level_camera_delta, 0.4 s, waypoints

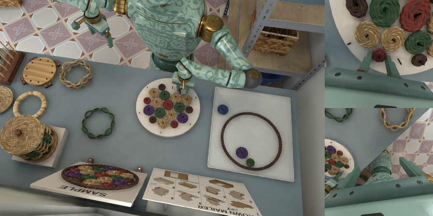R -291 860 730, 0 100 -1, -76 0 66, 110. L 95 1105 590, 0 100 -1, -95 1 32, 38. Base. Camera 1140, -1 92 40, 100 1 0

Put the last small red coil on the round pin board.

R500500500 L500502500500500500494 B500500500
